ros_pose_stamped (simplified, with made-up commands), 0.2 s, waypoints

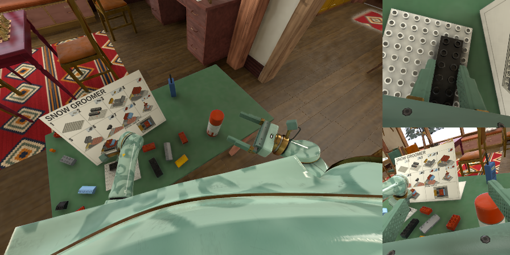R 301 -229 269, 70 71 -7, 70 -71 -8, 110. L 350 286 29, -6 58 -81, 99 12 1, 30. Base. Camera 113 -16 685, 47 -11 -88, -23 -97 0
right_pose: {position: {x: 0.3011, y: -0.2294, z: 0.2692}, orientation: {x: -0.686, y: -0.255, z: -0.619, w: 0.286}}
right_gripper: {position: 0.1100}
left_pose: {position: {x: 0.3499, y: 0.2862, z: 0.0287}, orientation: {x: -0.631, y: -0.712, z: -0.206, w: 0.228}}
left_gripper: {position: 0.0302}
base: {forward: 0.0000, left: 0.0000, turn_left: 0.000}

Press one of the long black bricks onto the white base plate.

right_pose: {position: {x: 0.3008, y: -0.2294, z: 0.2693}, orientation: {x: -0.686, y: -0.255, z: -0.619, w: 0.286}}
left_pose: {position: {x: 0.3491, y: 0.2864, z: 0.0284}, orientation: {x: -0.633, y: -0.712, z: -0.202, w: 0.226}}
left_gripper: {position: 0.0206}
base: {forward: -0.0003, left: 0.0000, turn_left: 0.000}
